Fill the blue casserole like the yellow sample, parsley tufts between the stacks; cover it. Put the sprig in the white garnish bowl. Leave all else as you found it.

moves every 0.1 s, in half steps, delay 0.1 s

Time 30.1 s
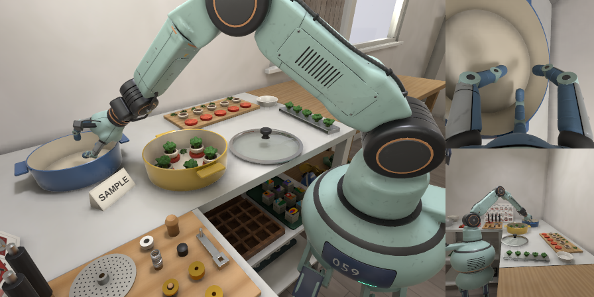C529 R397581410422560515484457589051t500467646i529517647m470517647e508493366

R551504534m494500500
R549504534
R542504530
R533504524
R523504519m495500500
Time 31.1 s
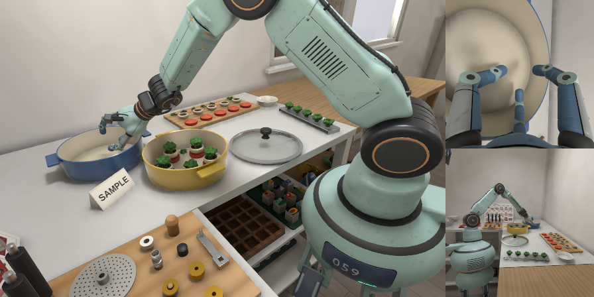C529 R410581418422561515484457589052t500467646i529517647m469517647e514487370

R494500499
Rm502500500
Rm504500500
hold
Rm503500500
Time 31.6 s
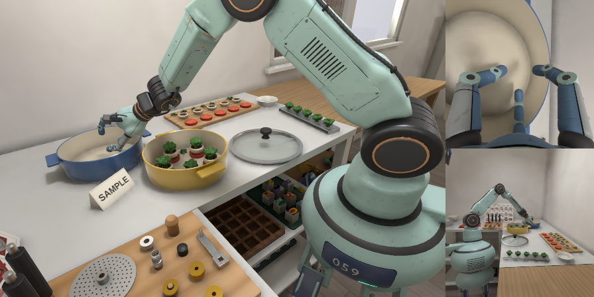C529 R409581418421560515484458589051t500467646i529517647m469516647e513488370

hold
hold
R501478502
R505456509
R520450540501502497500
R533460573500506496500t500505500i495497500m505498500
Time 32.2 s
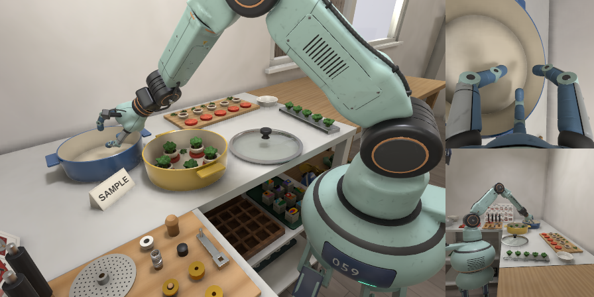C529 R410575420421560515484458589050t500467646i529517647m471516647e517485370

R543474593500508496500t500511500i489494500m511495500
R546486598500508496500t500511500i489494500m511494500
R547494600500508496500t500508500i493496500
R546498598501508494500t500507498i490494496m509494496
R545498597501510494500t500504500i497498500m503498500
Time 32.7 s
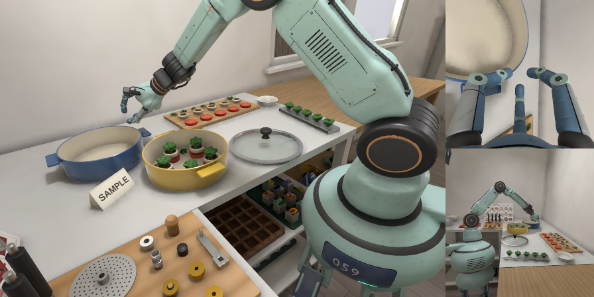C529 R421570443425563519488459590027t500478646i519511647m481511647e521484379

R545500597501512494500t500508497i488493495m511494495
R546500598501512494500t500500501i501501502m499501502
R547500600501510494500t500507497i490494495m509495495
R547500600501510494500t500497502i505503503m495503503
R546500598501512494500i505502502m496502502
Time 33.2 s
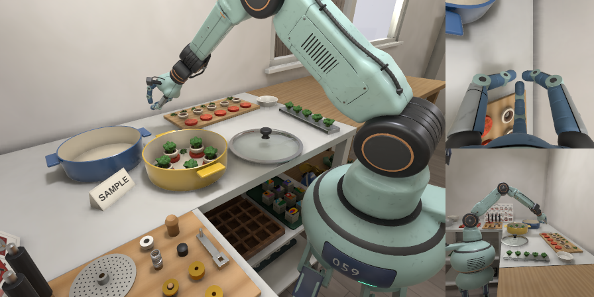C529 R435570473431567527495458591008t500486644i509505644m490506643e525489395

R546498598501512494500
R546498598501512494500
R546500598501512494500
R545502597502512496500
R546502598502512496500
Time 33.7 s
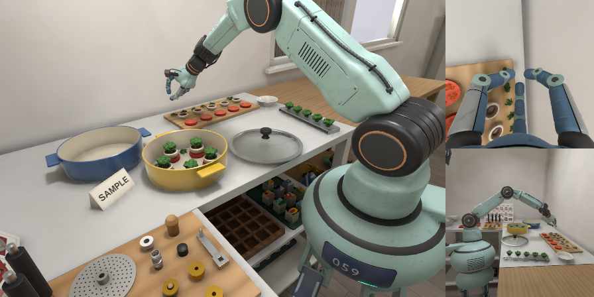C529 R448570501438571535503458591019t500482647i515508647m485509646e529498410

R546504598502510496500
R545512597503510498500
R544522595502510499500
R540540584502508499500
R532554572503508498500
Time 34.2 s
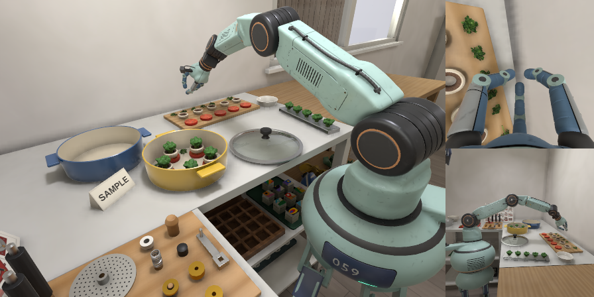C529 R459573525443572541509457590019t500482647i515509647m485509646e533513423

R518554545
R507546519502504499500
R503526505
R500510500
hold
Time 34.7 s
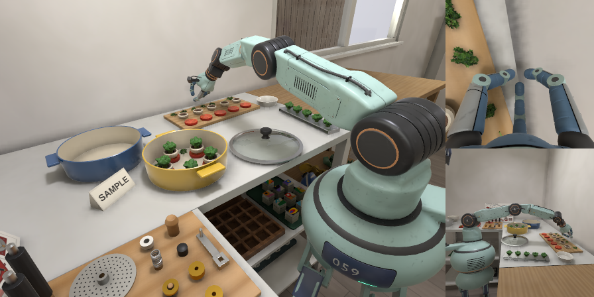C529 R464585536446572544513456589019t500482647i515509647m485509646e534528431

hold
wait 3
Rt500503500m500500501
Rt500514500i499501503m500500504
Rt500534494i497502505m496502508
Rt500542487i497503507m497501508
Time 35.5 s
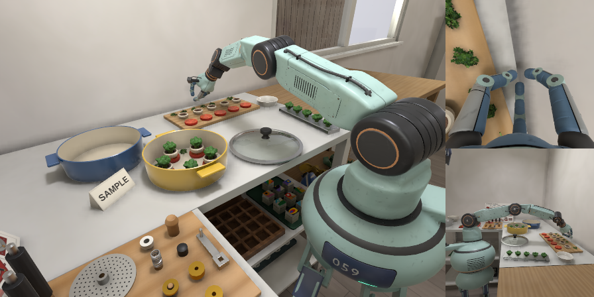C529 R464585536446572544513455589015t500490647i516509649m484509649e534527431

Rt500536484i496502505m503498504
Rt500519489m504497501
Ri495498500m504497500
Rt500505496i500500501
Rt500503498
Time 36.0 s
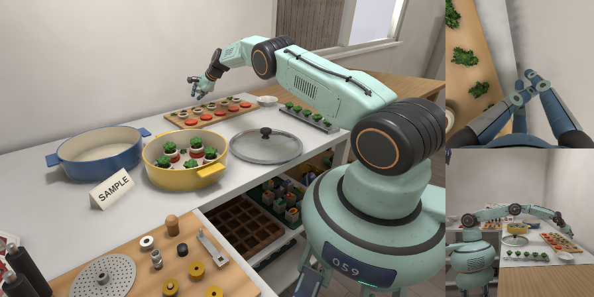C529 R464585536446572544513455589028t500531632i511512655m484508656e534527431

R502504499498500501500
R505512497497498502500
R508520498495496503500
R508528498495498503500
R505528497
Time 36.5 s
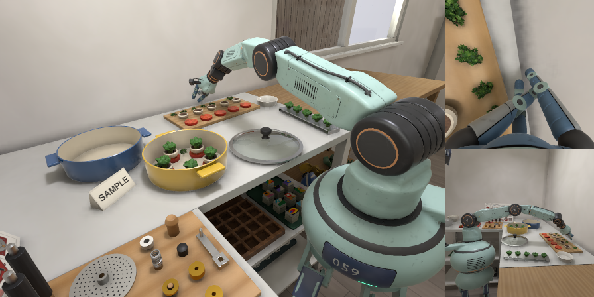C529 R465588536444572541512458590030t500534630i513513656m484508656e535528431

R502522499498500501500
R501514497
R505508492
R508502486
R511502479
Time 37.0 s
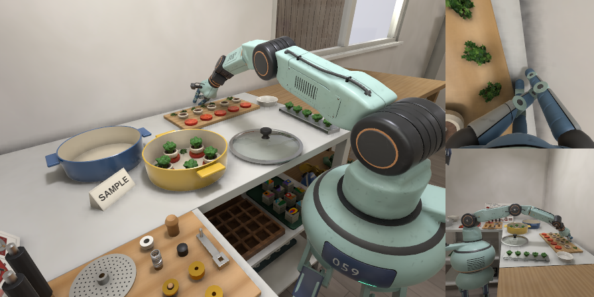C529 R466593534444572540512459590030t500534630i513513656m485509656e535528432

R516502472
R520502464
R524500459
R525502457m497495500
R526502454m496495500
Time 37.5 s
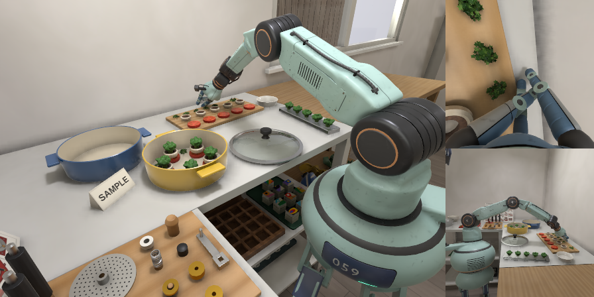C529 R472593524444572541512459590030t500534630i513513656m487512655e536512425

R527502453m496494500
R528502450m495494500
R527502453m494493500
R525502457
R521504461m493493500
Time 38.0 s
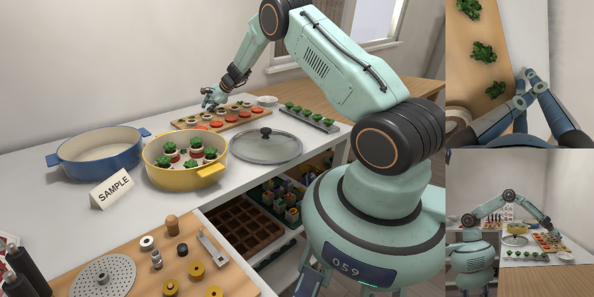C529 R479592513444572541512459590029t500534630i513513656m487510655e537501418

R516504469m494493500
R511504479m494492500
R506504487m494492500
Rm494492500
R498504504m493492500
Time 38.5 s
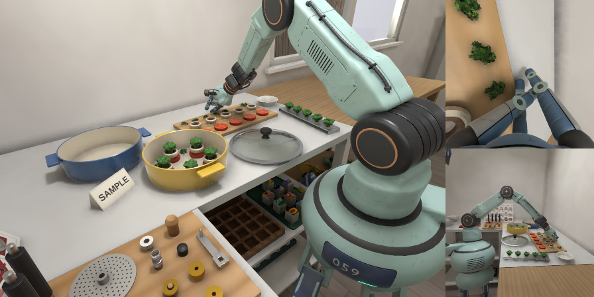C529 R482592506444572541512458590029t500534630i513513656m487508655e539495414

R494504509
R492506510
R494506509
Rm494497501
Rm494499501
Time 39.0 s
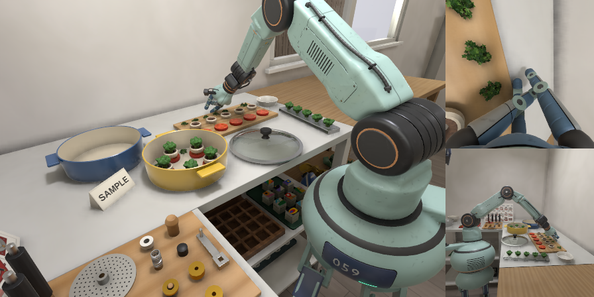C529 R482592508444572541512459590028t500534630i513513656m486503654e538496415

Rm493500502
Rm492501502
Rm492502502
Rm490504502
hold
R496494505
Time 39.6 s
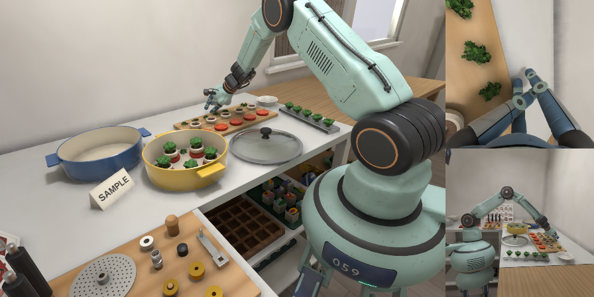C529 R482592507444572541512459590029t500534630i513513656m486505655e538496415

R498474504m490504502
R514456501497498495500
R544448492492498486500m502502500
R567456487486498478500m504501499
R578476482483496473500m504501499
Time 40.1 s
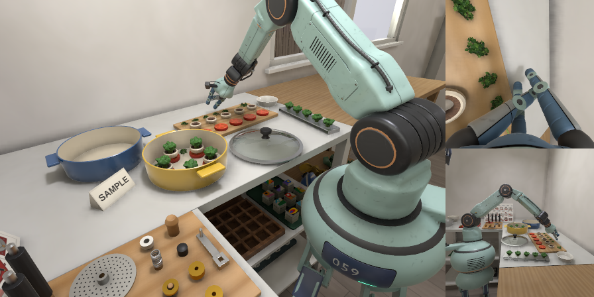C529 R488583506449578537509462592034t500534630i513513656m478509657e543489411

R581490483481496469500m503500499
R579496484481496469500m503499499
R576498486479496470500
R573500486479494470500
R576500486481494469500
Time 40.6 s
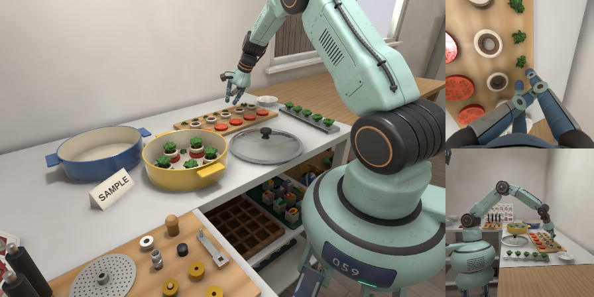C529 R508581502468592522497476597031t500534630i513513656m483508655e548487411

R578500485479496470500m501500500
R579502484479496470500
R581502483481496472500
R568504484485496479500
R548506490492498486500
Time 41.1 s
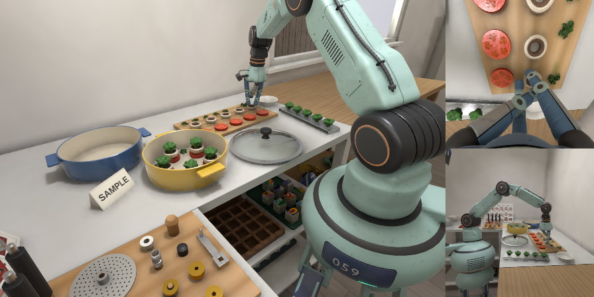C529 R530581497493600504489495599030t500534630i513513656m484508655e551488415

R527506495495498491500
hold
hold
hold
Rt500495504i503501500m497502501
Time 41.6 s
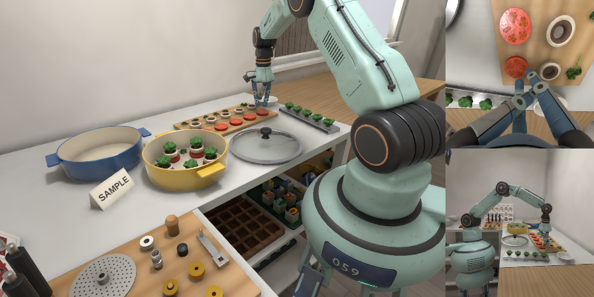C529 R537582496500600499487501599030t500534630i513513656m485508655e553489416

Rt500470519i517509501m483510502
Rt500439526i538519499m463522499
Rt500412518i547523494m453528493
Rt500414499i544521489m461523490
Ri528514490m474515490
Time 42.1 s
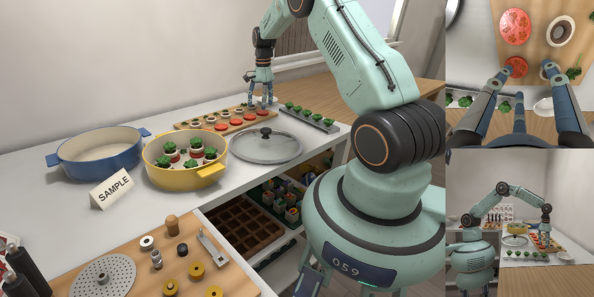C529 R537582496500600499487501599090t500461657i550531655m447530655e553489416

Rt500471491
Rt500490496m494504497
hold
R502488499t500512499i490494500m510495500
R501468497t500513500
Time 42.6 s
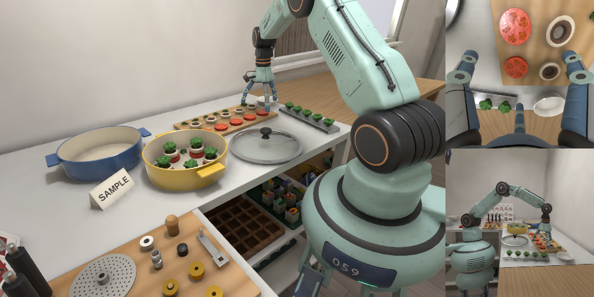C529 R537582496500600499487501599142t500419647i571541646m430541647e553489416

R502474496501502502500t500512500i490494500m509494500
R503508498t500507499i491495499m508495499
R502524499t500505500i490494500m509495500
R500518500t500504500i490494500m509495500
R500506500t500505500i489494500m510494500
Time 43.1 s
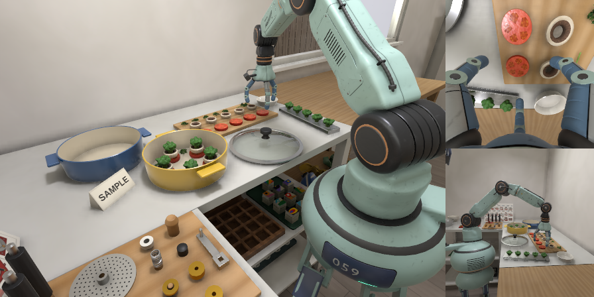C529 R538581495500600500488500599110t500435647i553531647m446531647e553488415

Rt500507500i490494500m510494500
Rt500508500i490494500m510494500
Rt500509500i490494500m510494500
Rt500508500i491494500m510494500
Rt500508500i496497500m504498500
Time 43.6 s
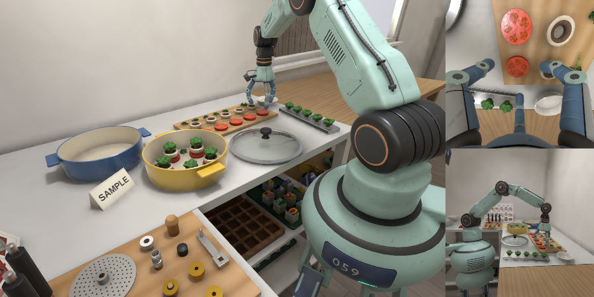C529 R538581495500600500488500599077t500447647i537521647m462522647e553488415

Rt500508500i496498500m505497500
Rt500511500
Rt500503500i493497499m507496499
Rt500512497i482490494m518489494
Rt500504499i496498499m504498499
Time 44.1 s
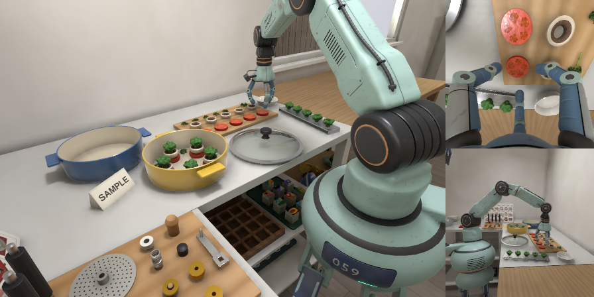C529 R538581495500600500488500599056t500459646i528517645m471516646e553488415

Rt500503500i505503501m495503501
Rm490506503
hold
hold
R501512494
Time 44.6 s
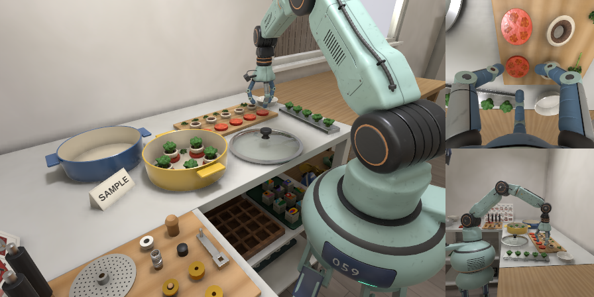C529 R538581495500600500488500599060t500462646i533519646m467519647e553488415

R502524492502500499500
R502534492
R500538496t500505500i496498500m505497500
R500530500
R500520500i496497500
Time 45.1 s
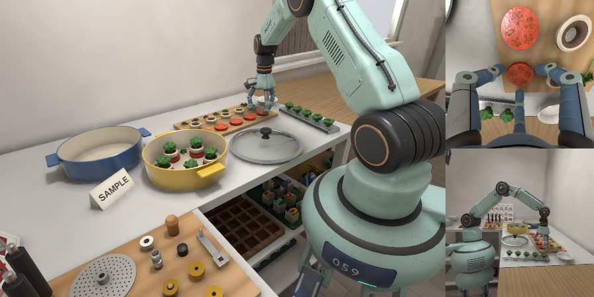C529 R538590494500600500488500599054t500465646i531518646m470517647e552489416

R500510500t500504500i496497500m505497500
R500504500t500504500i496498500m505497500
Rt500501500i501500500m501500500
Rt500502499i496498499m505498498
Rt500505498i493496498m508496497
hold
R500498500m507496498
R499482498
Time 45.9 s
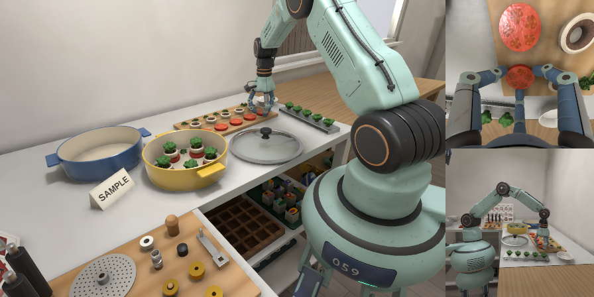C529 R538591494500600501488499599048t500468646i528516646m473516646e552490416

R494462494
R476442484500498500500
R454432472
R434444458499498498500
R421462448
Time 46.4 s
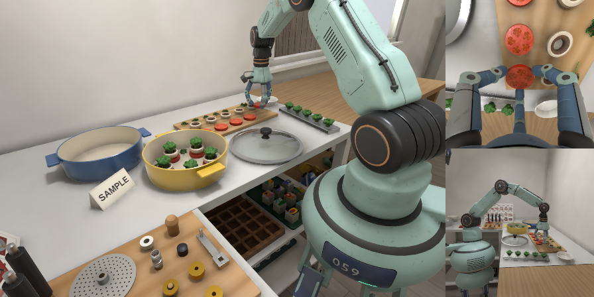C529 R531578489500600501487499599047t500468646i528516646m474515646e549484408

R417478445498498501500
R416490443498498501500
R415496442
R412498441500498500500
R412500441498496501500
